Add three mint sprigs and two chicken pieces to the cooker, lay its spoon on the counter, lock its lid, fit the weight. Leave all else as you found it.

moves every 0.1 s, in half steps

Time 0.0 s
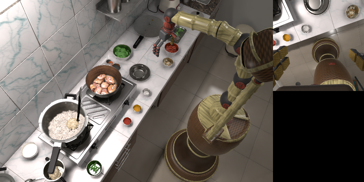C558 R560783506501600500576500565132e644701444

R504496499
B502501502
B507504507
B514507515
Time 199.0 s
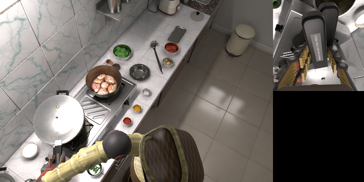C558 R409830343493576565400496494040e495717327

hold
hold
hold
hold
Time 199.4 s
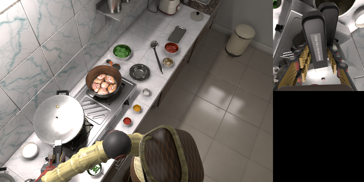C558 R409830343493576565400496494040e495717327

hold
hold
hold
hold
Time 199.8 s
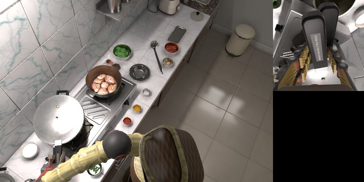C558 R409830343493576565400496494040e495717327

hold
hold
hold
hold
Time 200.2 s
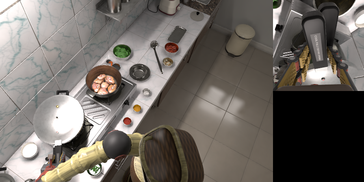C558 R409830343493576565400496494040e495717327

hold
hold
hold
hold
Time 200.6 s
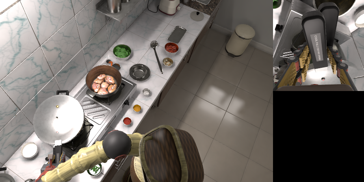C558 R409830343493576565400496494040e495717327

hold
hold
hold
hold
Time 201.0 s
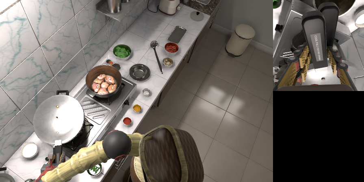C558 R409830343493576565400496494040e495717327

hold
hold
hold
hold
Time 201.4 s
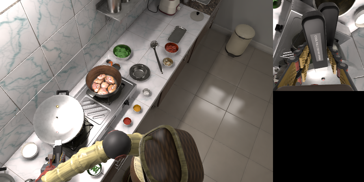C558 R409830343493576565400496494040e495717327

hold
hold
hold
R512510516495508493500
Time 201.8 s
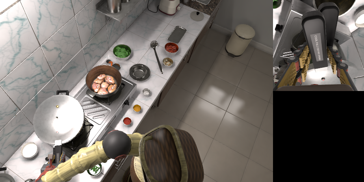C558 R409830343493576565400496494040e495717327

R512506521492508496500
R512502521490506497500
R512500521490506497500
R511500519492506499500
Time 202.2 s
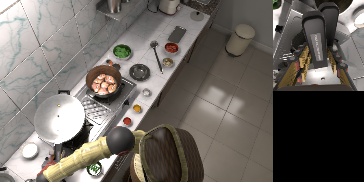C558 R410827345492580560400494494040e499715329

R510498517493504497500
R509496516493504497500
R509494516492504499500
R508492514493502500500
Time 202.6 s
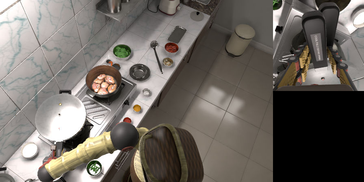C558 R410825348490583555401492494040e502712332

R506492513493502500500
R505492511494502502500
R504492509494502502500
R503496505496500501500
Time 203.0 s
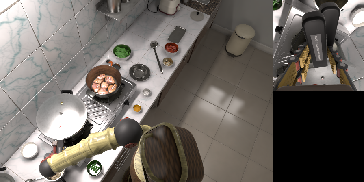C558 R411823350489585552401490495040e506710335

hold
hold
hold
hold
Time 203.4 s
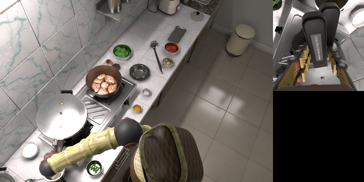C558 R411823350489585551401490495040e506709335

hold
hold
R503496500497500500512
R503494500497500500540
R503494500497502500540
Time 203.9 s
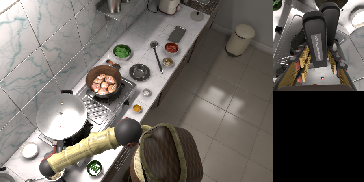C558 R411823350488585551401490495040e506709335

R503494500500502500540
R504494502500500500540
R506496501500500500540
R506496501500500500540
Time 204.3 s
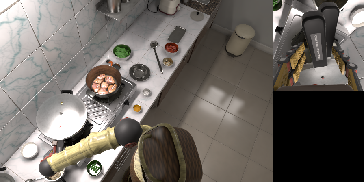C558 R411823350489585551401490495070e507709335

R504496502500500500539
hold
R503496500
hold
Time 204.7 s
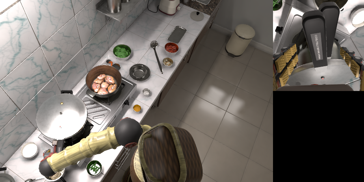C558 R411823350489585551401490495101e507709335

hold
hold
hold
R500498503505500497500
R496500505513500494500
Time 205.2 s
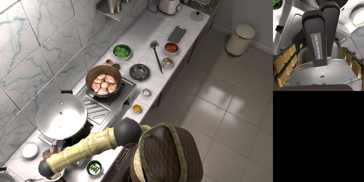C558 R411823350490584553400492495104e506710335

R495502503516500491500
R495502503517500493500
R496498505515498494500
R499498506514498495500
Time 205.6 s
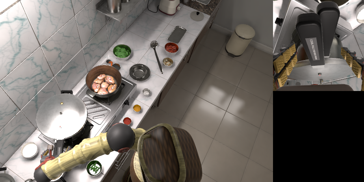C558 R409823351495578562400498494104e500713332

R501496504509500496500
hold
hold
R503496500
hold
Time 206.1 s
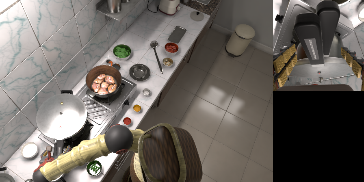C558 R409824351496576565400500494104e498715330

hold
R504498502
R505498504
hold
hold
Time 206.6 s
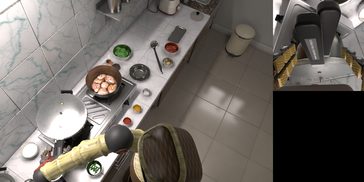C558 R409824351496576565400500494104e498715330

R504496502
hold
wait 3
R503508500
R503518500
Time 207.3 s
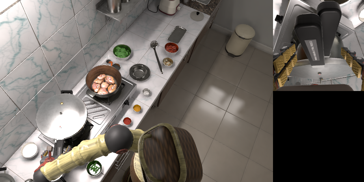C558 R409824351496576564400500494104e498715330

R503524500
R501524502
R501524502500502500500
R503522500
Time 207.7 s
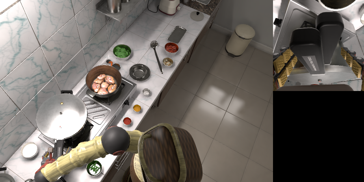C558 R409831351497576565400500495104e495717330

R503512500
hold
hold
R504496502498500501460
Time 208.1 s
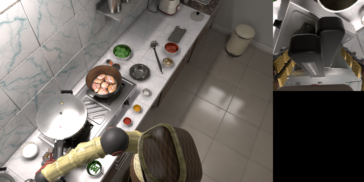C558 R409832351497576565400500495104e494718329

R503496500498500501460
R503496500500500500460
hold
R503498500500500500460
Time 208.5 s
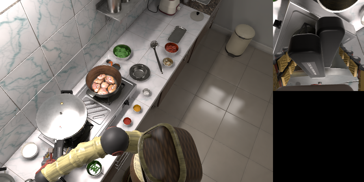C558 R409832351497576564400500495092e494718329

R503496500500500500460
R504496502500500500460
R504496502500500500460
R503496500500500500460
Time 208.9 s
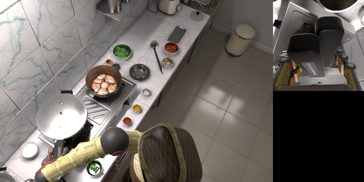C558 R408832351497576564400500495058e494718329

R503496500500500500460
R506498501500500500460
R508498501500500500460
R508498504500500500460
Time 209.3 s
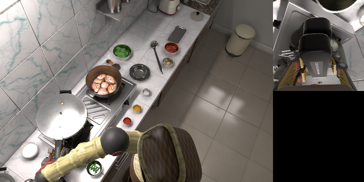C558 R408832351495576564400499494040e494718329

R508498504500502500460
hold
hold
hold
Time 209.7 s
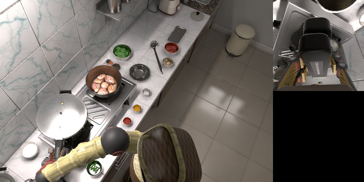C558 R408832351495577564400499494039e494717330

hold
hold
hold
hold
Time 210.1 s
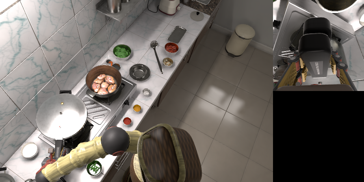C558 R408832351495577564400499494039e495717330

hold
hold
hold
hold
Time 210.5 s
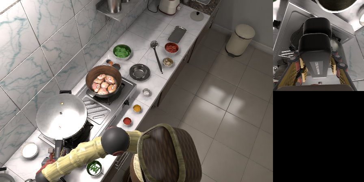C558 R408832351495577564400499494039e495717330

hold
hold
hold
R505498504
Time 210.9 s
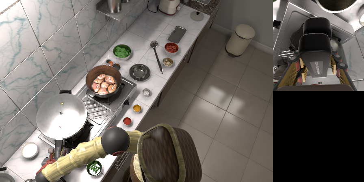C558 R408832351495577564400499494039e495717330

hold
hold
hold
hold
hold
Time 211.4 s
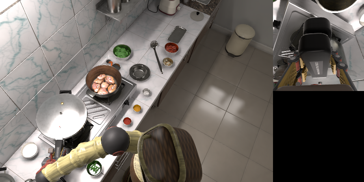C558 R408832351495577564400499494039e494717330

hold
hold
hold
hold
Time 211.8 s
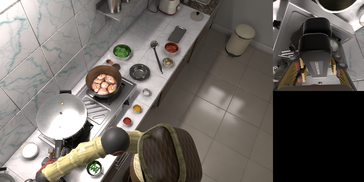C558 R408832351495577564400499494039e494717330

hold
hold
hold
hold
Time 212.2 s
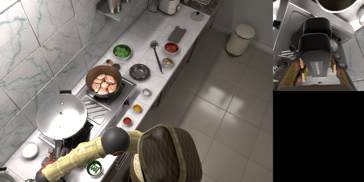C558 R408832351495577564400499494039e494717330

hold
hold
hold
hold
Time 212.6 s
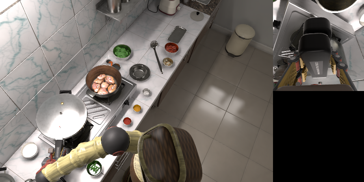C558 R408832351495577564400499494039e494717330

hold
hold
hold
hold
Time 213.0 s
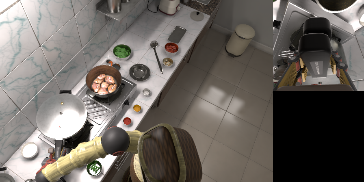C558 R408832351495577564400499494039e494717330

hold
hold
hold
hold
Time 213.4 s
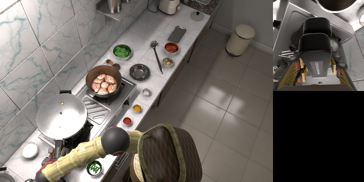C558 R408832351495577564400499494039e494717330

hold
hold
hold
hold
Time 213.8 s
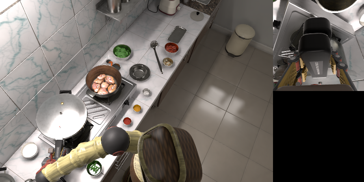C558 R408832351495577564400499494039e494717330

hold
R505498504500502497514
hold
hold
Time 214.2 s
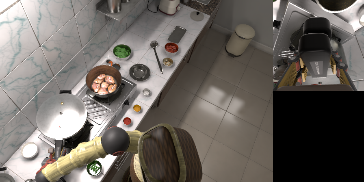C558 R408832351495577564400499494041e494717330

hold
hold
hold
R504494499
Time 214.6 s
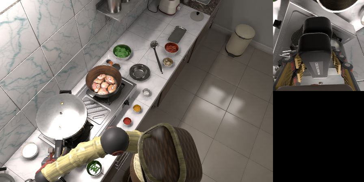C558 R409832351497577564400500495054e494718330

R506470491
R505440479
R504416470
R506412471500502500492
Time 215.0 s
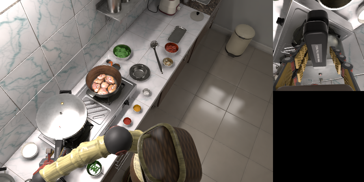C558 R409822347496577564400500495054e498715329

R504418478501514504500
R501428487501530512500
R497438495500546517500
R496446501500556520500
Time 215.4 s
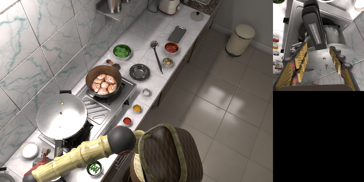C558 R409808344501576565401494509053e499713329

R487464506501562522500
R478480511502564523500
R476496512503562522500
R479504512501562522500
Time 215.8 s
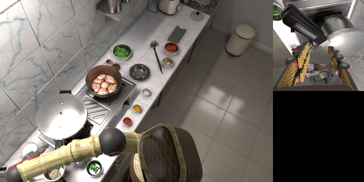C558 R404802345519578560420477555046e489719329

R483512510501562522500
R481514511502562523500
R478520511502562523500
R474522511500562524500
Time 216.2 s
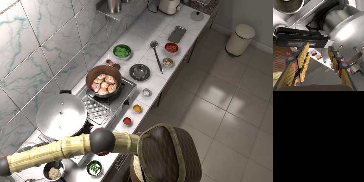C558 R399805347531581549457466584046e479727332

R472526513499560523500
R469528512499560523500
R469530512502562523500
R471528511502562523500
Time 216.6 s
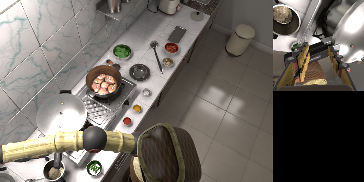C558 R393811349536586536498462593046e471735337

R473526510500560524500
R474522511500560524500
R472522513500562524500
R467522512500562524500
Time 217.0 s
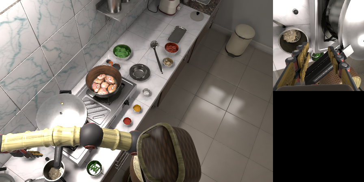C558 R386817351534591521545464582046e467739342

R459526515499560523500
R453528516499560523500
R453524516500562524500
R460520516501562526500
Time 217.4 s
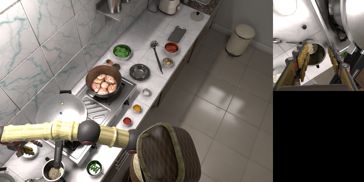C558 R375824354524597507584475548046e463743348

R466524514500558524500
R474536511499552523500
R485562510500534514500
R496584508500512507500
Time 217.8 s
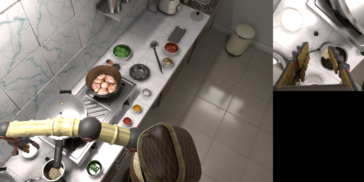C558 R369833357512599501598488514046e464743351

R503600505
R510600503
R514590502
R516574501
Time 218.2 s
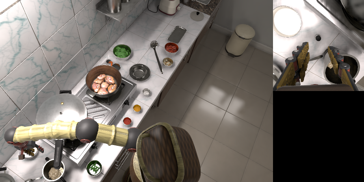C558 R369854358511599501598489513046e461749351

R511544502
R506514501
hold
hold
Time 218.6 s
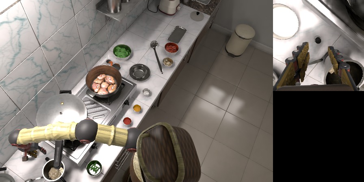C558 R370860358511599501598489514046e460750351

hold
hold
hold
hold
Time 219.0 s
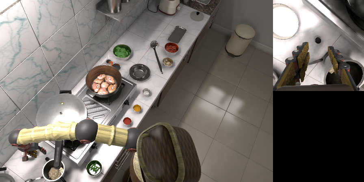C558 R370860358511599501598489514046e460750351

hold
hold
hold
hold
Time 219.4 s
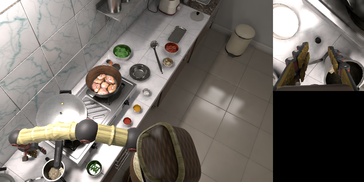C558 R370860358511599501598489514046e460750351

hold
hold
hold
hold
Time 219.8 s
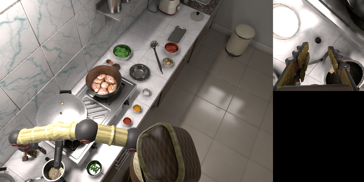C558 R370860358511599501598489514046e460750351

hold
hold
hold
hold
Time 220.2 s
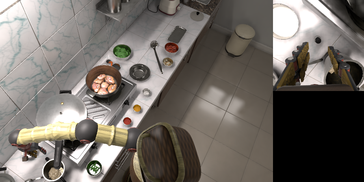C558 R370860358511599501598489514046e460750351

hold
hold
hold
hold
